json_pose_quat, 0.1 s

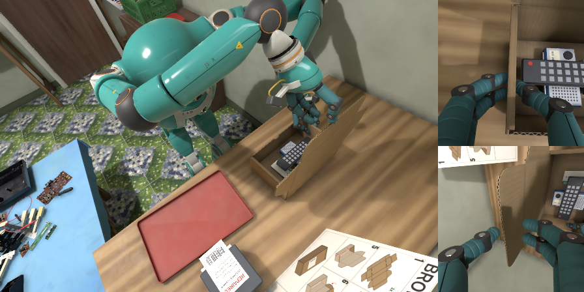R 628 82 1145, 50 25 -83, -86 -1 -51, 31, tips 0 -24 145, 12 24 146, -12 23 146. L 529 236 883, 57 0 -82, 0 -100 0, 5, tips 0 12 145, 12 -11 147, -12 -11 146. Base. Camera 778 -247 1523, -53 25 -81, 61 78 -16
{"right": {"position": [0.628, 0.082, 1.145], "rotation": [0.272, -0.702, 0.651, -0.102], "gripper": 0.031, "thumb": [0.000, -0.024, 0.145], "index": [0.012, 0.024, 0.146], "middle": [-0.012, 0.023, 0.146]}, "left": {"position": [0.529, 0.236, 0.883], "rotation": [0.000, 0.955, 0.001, 0.298], "gripper": 0.005, "thumb": [0.000, 0.012, 0.145], "index": [0.012, -0.011, 0.147], "middle": [-0.012, -0.011, 0.146]}, "base": [0.000, 0.000, 0.000]}

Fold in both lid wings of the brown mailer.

{"right": {"position": [0.641, 0.088, 1.127], "rotation": [0.251, -0.705, 0.659, -0.080], "gripper": 0.024, "thumb": [0.000, -0.019, 0.145], "index": [0.012, 0.020, 0.146], "middle": [-0.012, 0.019, 0.146]}, "left": {"position": [0.529, 0.236, 0.884], "rotation": [0.000, 0.955, 0.000, 0.298], "gripper": 0.000, "thumb": [0.000, -0.012, 0.132], "index": [0.012, 0.008, 0.138], "middle": [-0.012, 0.008, 0.137]}}
